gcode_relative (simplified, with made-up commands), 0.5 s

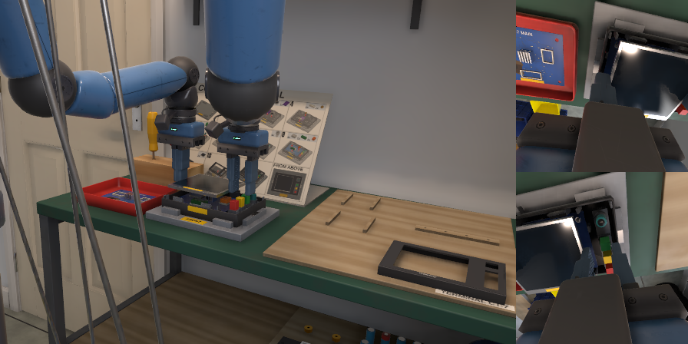R 515 15 83, 0 -1 -100, 0 -100 1, 29. L 515 173 83, 0 0 -100, 0 -100 0, 0. Base. Camera -306 -431 357, 87 43 -25, 46 -89 4

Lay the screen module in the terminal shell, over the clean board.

T1 G91 G1 X-0.1 Y-0.2 Z-4.1 A0.0 B0.0 C0.0 S30.0
T2 G91 G1 X-0.8 Y-0.1 Z-4.2
